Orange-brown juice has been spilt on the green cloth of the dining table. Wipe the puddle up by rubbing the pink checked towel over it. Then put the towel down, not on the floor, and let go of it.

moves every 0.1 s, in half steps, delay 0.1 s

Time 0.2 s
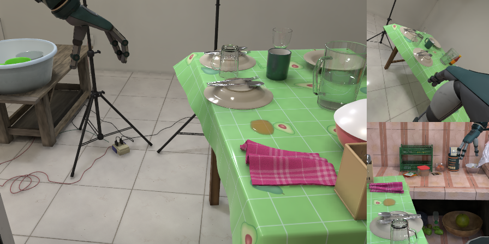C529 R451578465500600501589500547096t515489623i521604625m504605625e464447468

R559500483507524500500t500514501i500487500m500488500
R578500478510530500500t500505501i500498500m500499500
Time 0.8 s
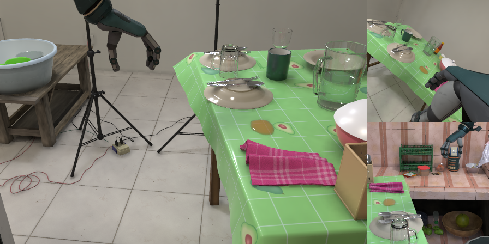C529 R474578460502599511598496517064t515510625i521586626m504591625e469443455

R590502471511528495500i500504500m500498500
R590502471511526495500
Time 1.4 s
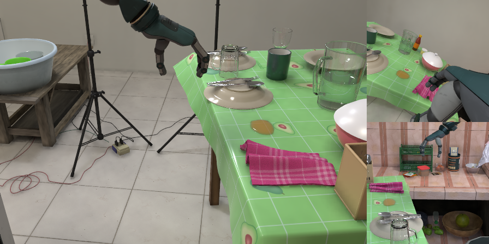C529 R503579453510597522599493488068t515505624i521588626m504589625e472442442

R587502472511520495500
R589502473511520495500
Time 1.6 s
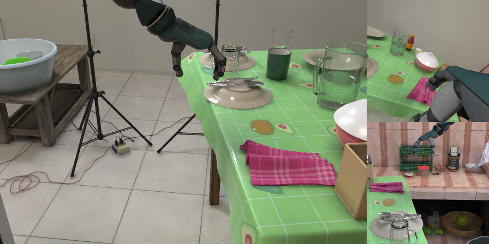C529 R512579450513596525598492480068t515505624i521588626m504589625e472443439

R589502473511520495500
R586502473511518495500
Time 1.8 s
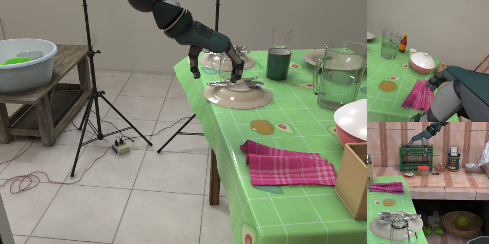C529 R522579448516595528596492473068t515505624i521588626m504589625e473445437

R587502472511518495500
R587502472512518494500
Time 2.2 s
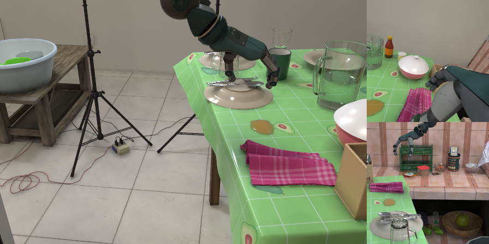C529 R541580443523591534591492460068t515505624i521588626m504589625e475451433

R584504472512516494500
R582504473511514495500
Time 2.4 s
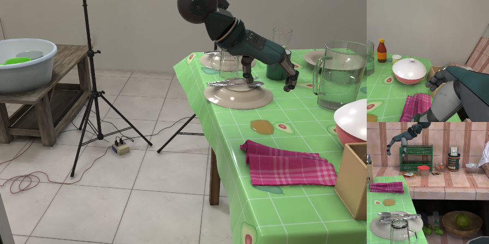C529 R550581441526589536588493454068t515505624i521588626m504589625e476454431

R568502478509512494500
R550502482506510495500
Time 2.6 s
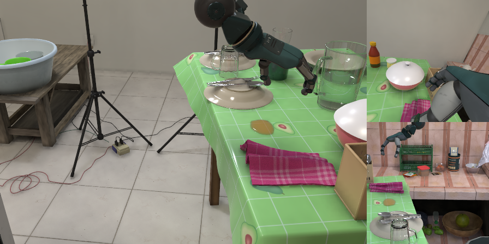C529 R557581439529588538586493450068t515505624i521588626m504589625e477459430

R531502488504506498500
hold
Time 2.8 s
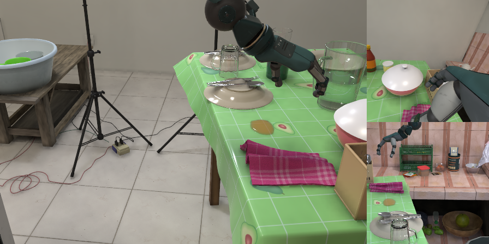C529 R563581437532586540584493447068t515505624i521588626m504589625e477462429

hold
hold
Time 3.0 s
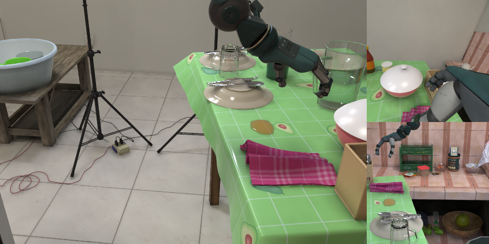C529 R564581437532586540584494446068t515505624i521588626m504589625e477463429

hold
hold
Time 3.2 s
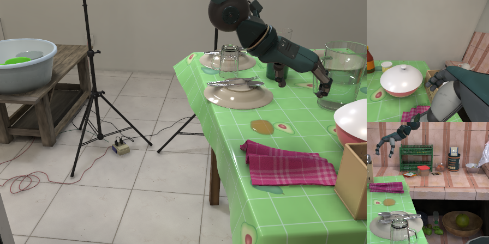C529 R564581436532586540584494446068t515505624i521588626m504589625e477463429

hold
R500508500e500508500
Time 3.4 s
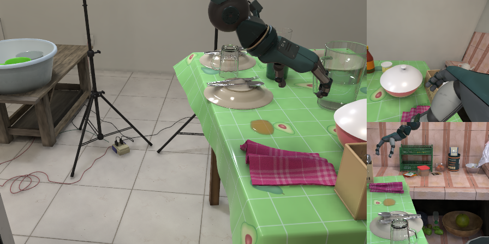C529 R564581436532586540584493446068t515505624i521588626m504589625e477463429

R500520500e500520500
R500532500e500532500
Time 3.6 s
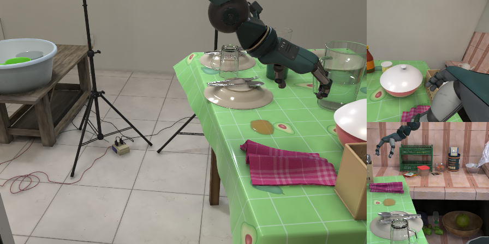C529 R564582436532586540584493446068t515505624i521588626m504589625e477464429

R500542500e500542500
R500552500e500552500
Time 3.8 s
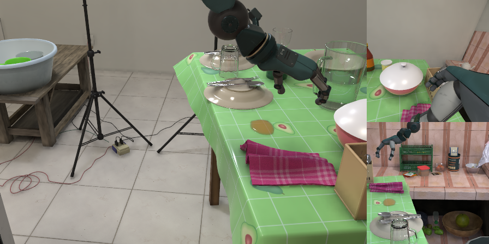C529 R564585436532586540584493446068t515505624i521588626m504589625e477467429

R500554500e500554500
R500550500e500552500
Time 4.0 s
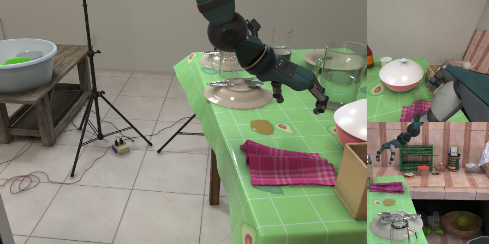C529 R564591436532586540584494446068t515505624i521588626m504589625e478473429

R500544500e500546500
R500546500e500546500
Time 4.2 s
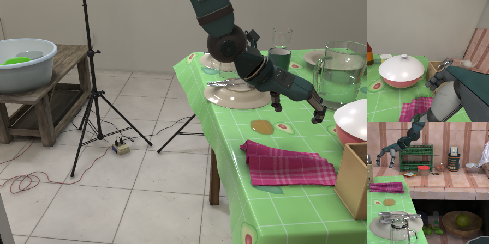C529 R564596436532586540584494446068t515505624i521588626m504589625e478478429

R500544500e500546500
R500544500e500544500
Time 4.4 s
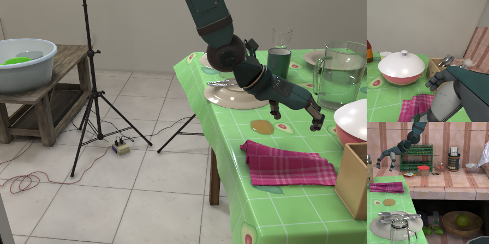C529 R564603436532586540584494446068t515505624i521588626m504589625e478483429

R500540500e500540500
R500538500e500540500
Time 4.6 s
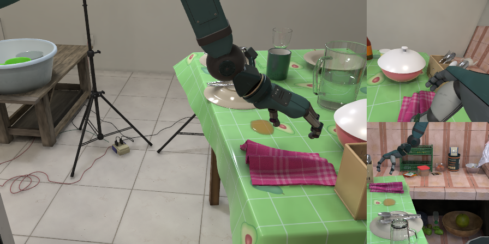C529 R564607436532586540584494446068t515505624i521588626m504589625e478488429

R500540500e500540500
R498540499e500540500
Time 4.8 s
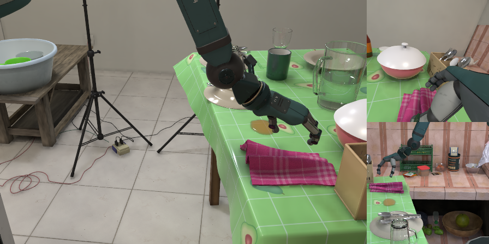C529 R564611436532586540584493446068t515505624i521588626m504589625e478492429

R500538500e500538500
R501536498e500538500
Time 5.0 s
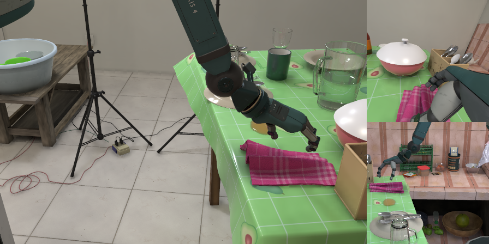C529 R564615436532586540584494446068t515505624i521588626m504589625e478497429

R500530500e500532500
R500520500e498522499
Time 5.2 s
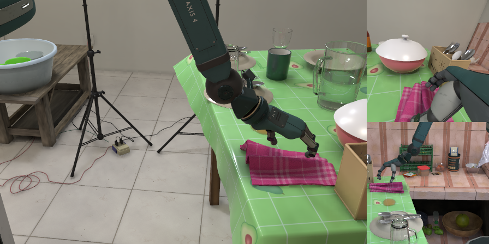C529 R564619436532586540584493446068t515505624i521588626m504589625e478501429

hold
hold
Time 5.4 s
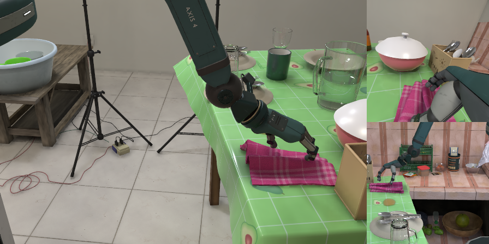C529 R564621436532586540584493446068t515505624i521588626m504589625e477503429

hold
hold
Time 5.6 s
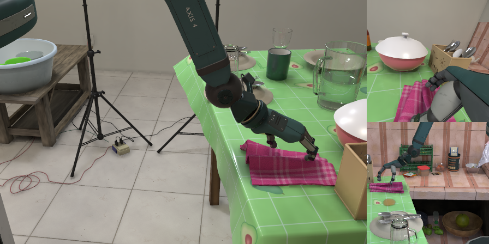C529 R564621436532586540584493446068t515505624i521588626m504589625e477503429

hold
R502514504
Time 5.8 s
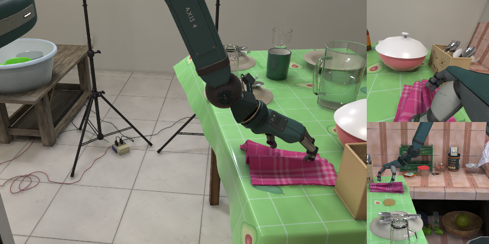C529 R564621436532586540584493446068t515505624i521588626m504589625e477503429

R506526509498498499500
R507538510
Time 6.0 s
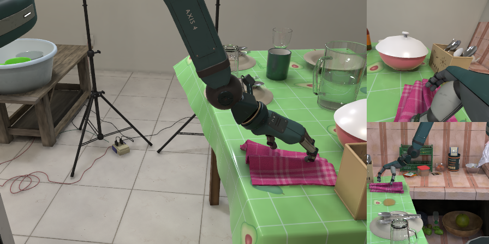C529 R565623437532586540584493446068t515505624i521588626m504589625e477504429

R507540507t500505500i500496500m500495500
R503534502501500498500
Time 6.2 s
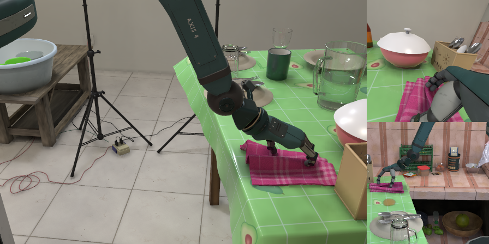C529 R566627438532586540585493447068t515505624i521588626m504589625e478508429

R500522500i500496500m500495500
R497520500t499505500i500496500m500495500
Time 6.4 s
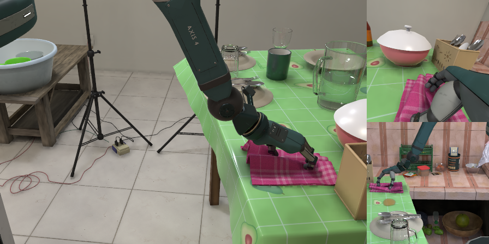C529 R566629438533586540585492447063t517507624i521585626m505586625e478512430

R499518502i500496500
Rt498505500i500495500
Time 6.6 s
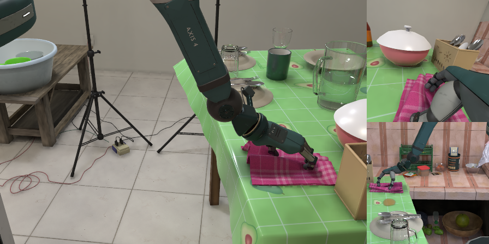C529 R566629438533585540584492447061t518508624i521583626m505585625e478513430

Rt497505500i500495500m499501501
Rt497505500i500495500
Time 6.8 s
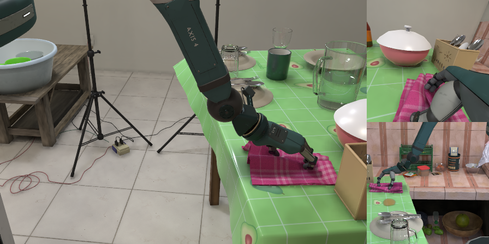C529 R566629438533585540584492447058t518509624i521580626m505584625e478513430

Rt497505500i500495500
Rt497500500i500494500
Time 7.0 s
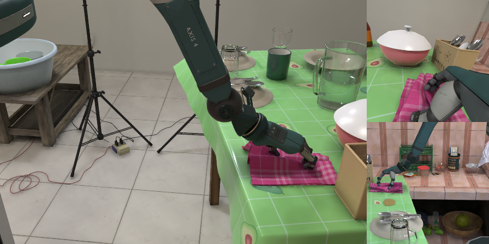C529 R566629438533585540584492447056t518510624i521577626m505586625e478513430

Ri500494500
R499514502i500494500
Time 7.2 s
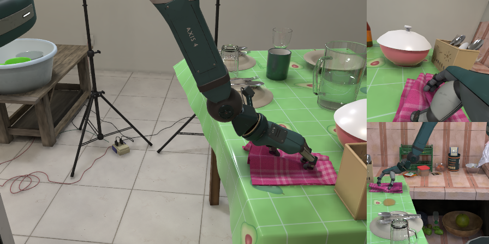C529 R566629438533585540584492447054t518511624i521574626m505586625e478513430

R499510502i500494500
Ri500494500
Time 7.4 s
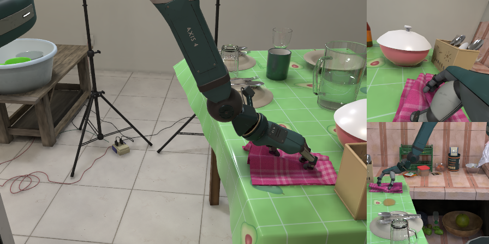C529 R566629438533585540584492447052t518510624i521569626m505585625e478513430

R499510502i500494500m499500500
Ri500494500
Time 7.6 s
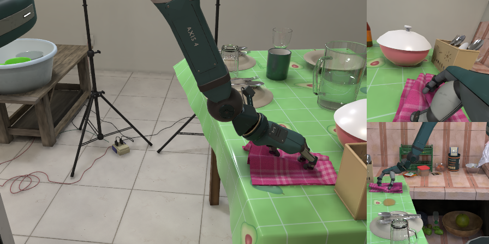C529 R566629438533585540584492447051t518510624i521567626m505585625e478513430

Ri500494500
Ri500493500
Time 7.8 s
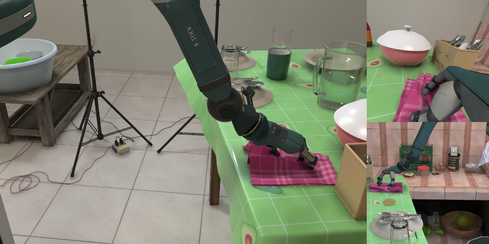C529 R566629438533585540584492447049t518510624i521562626m505585625e478513430

Ri500493500
Ri500493500
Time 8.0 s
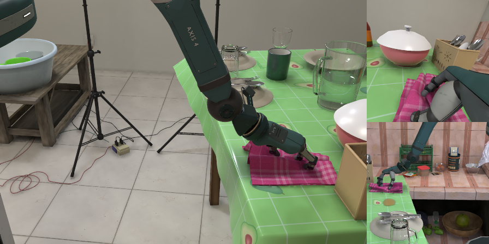C529 R566629438533585540584492447047t518510624i521558626m505585625e478513430

Ri500493499
R497510500i500493499
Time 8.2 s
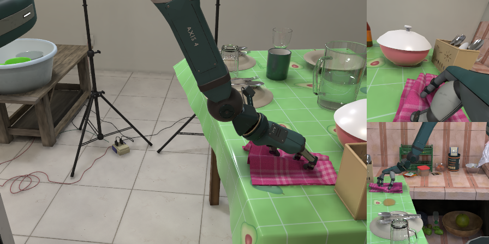C529 R566629438533585540584492447045t518510624i521554626m505585625e478513430

Rt497506500m499499501
Rt498519498i499490496m499494500
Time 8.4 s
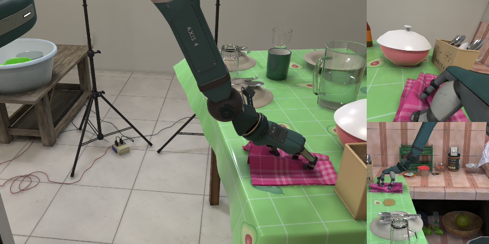C529 R566629438533585540584492447043t518510624i521551626m505585625e478513430

Rt499531494i498483492m499490499
Rt501534491i498481490m499486498
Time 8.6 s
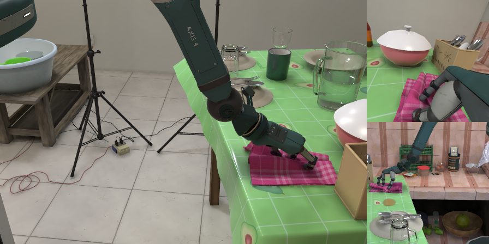C529 R566629438533585540585492447029t517520624i521544623m505584625e478513430

Rt502525492i498485492m499486498
Rt502524492m499488499
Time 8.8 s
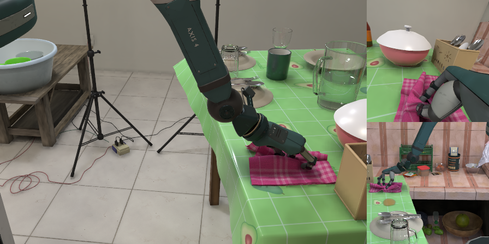C529 R566629438533585540585491447016t516528623i520542622m505577623e478513430

Rt502526491m500491500
Rt502528490m500493500
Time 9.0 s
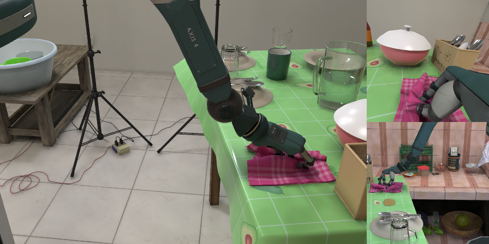C529 R566629438533585540585491447013t516528623i520541622m505570622e478513429

Rt502529489m500494500
Rt502529489m500494500
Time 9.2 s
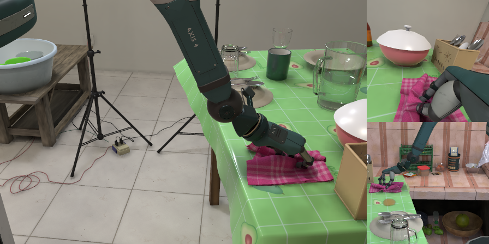C529 R566629438533585540585492447011t516529623i520542623m505567622e478513429

hold
Rt503529488m499496500
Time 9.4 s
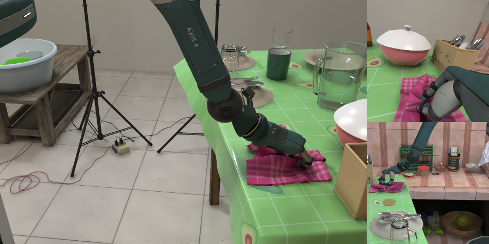C529 R566629438533585540585492447009t516529623i520543623m505564622e478513429

Rt503530488
hold
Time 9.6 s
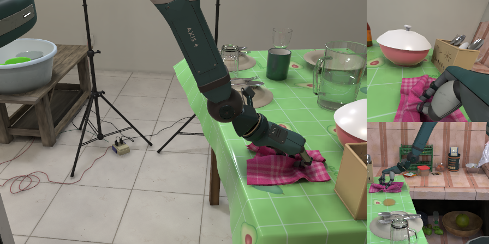C529 R566629438533585540585492447008t516530623i521543623m505562622e478513430

Rm500498500
Rm500498500
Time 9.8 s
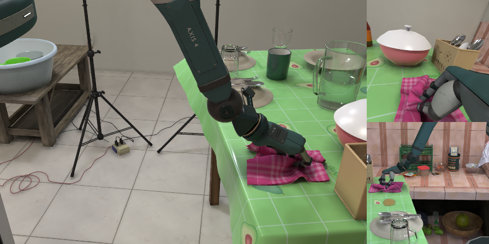C529 R566629438533586540585492447007t516531624i521544623m504562621e478513430

R498504503
R496488512500498503500m500498501
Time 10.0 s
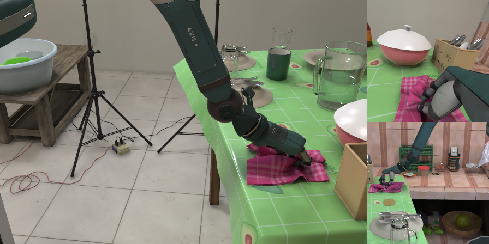C529 R566629438533586540585492447007t516531624i521544623m505561621e478513430

R494468525500496503500
R492452551500492500500t503530488
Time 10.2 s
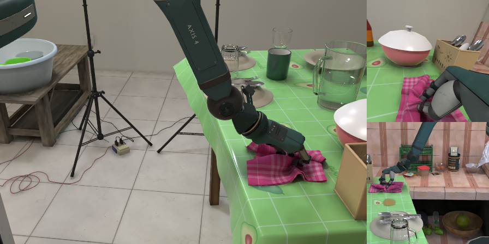C529 R566628440532586540585493448006t516531623i521544623m504560622e478511430

R490450575500488500500m500498500
R488460592500484500500
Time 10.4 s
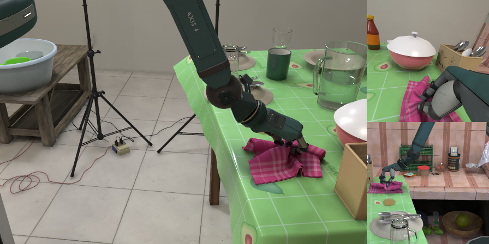C529 R565622446531586541587492451005t515532623i521545624m504559622e478506432

R487474604500482500500
R486492608500482500500m500499499
